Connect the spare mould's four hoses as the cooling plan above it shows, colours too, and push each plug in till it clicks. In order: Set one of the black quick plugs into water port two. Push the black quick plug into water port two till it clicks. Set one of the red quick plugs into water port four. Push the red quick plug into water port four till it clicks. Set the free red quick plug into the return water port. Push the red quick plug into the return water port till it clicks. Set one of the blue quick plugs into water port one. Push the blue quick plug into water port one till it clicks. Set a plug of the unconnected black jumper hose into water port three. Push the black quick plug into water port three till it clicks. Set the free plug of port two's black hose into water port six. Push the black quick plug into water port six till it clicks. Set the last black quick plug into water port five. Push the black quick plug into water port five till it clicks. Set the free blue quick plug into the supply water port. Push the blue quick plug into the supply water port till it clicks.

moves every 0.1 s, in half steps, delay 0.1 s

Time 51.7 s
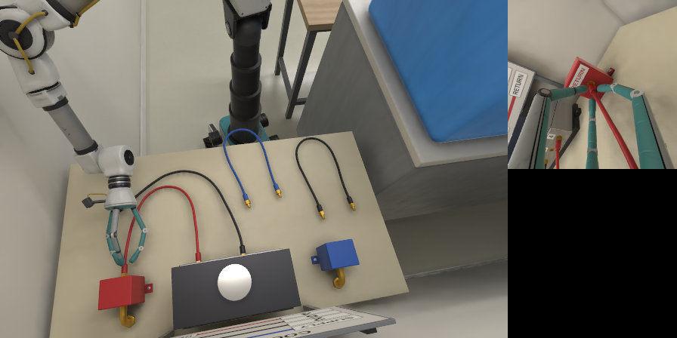C567 R422700264515524404496597524023t500482700i516509700m484509700e384607376

R500470513517502504500t500498500i501501500m499501500
R504452521531500507500
R515442530538498507500
R544446548536496506500
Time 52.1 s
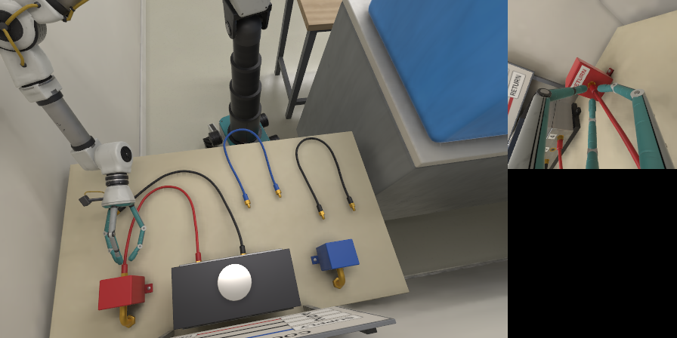C567 R421696266514535407494594534026t500481700i517510700m483510700e380596378

R577460564530494504500
R601476576523492503500
R613488580517492504500
R617494581515492504500
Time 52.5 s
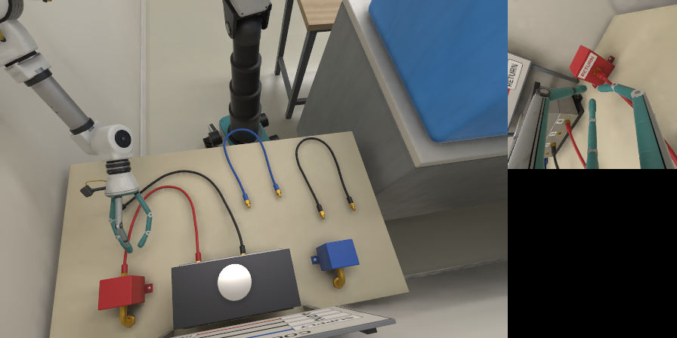C567 R433692276515550415491587549026t500480700i517510700m483510700e378589379

R617496581513492503500
R617496581510492503500
R617496581510492503500
R617496581510492503500
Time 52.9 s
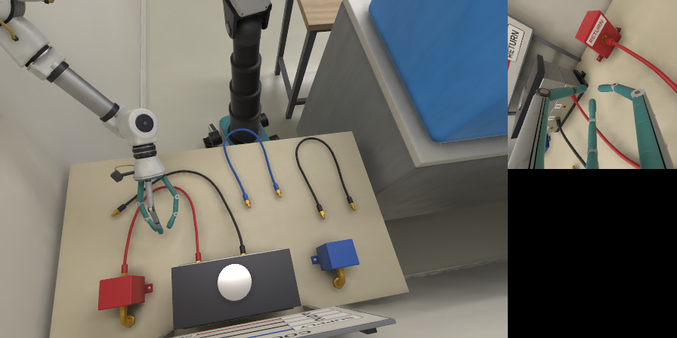C567 R451692289518556419487583555026t500480700i517510700m483510700e379593379

R617498581512492502500
R617498581513492503500
R617498581513492503500
R618496580512492504500
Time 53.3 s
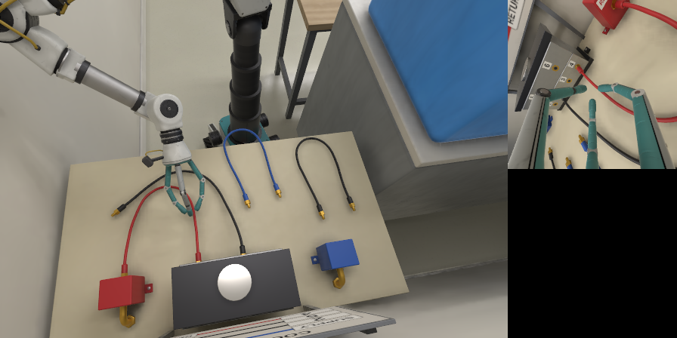C567 R468692300520561423484579559026t500480700i517510700m483510700e381600377

R618496580510492503500
R618496580510492503500
R614500579512492502500
R607514568510492503500
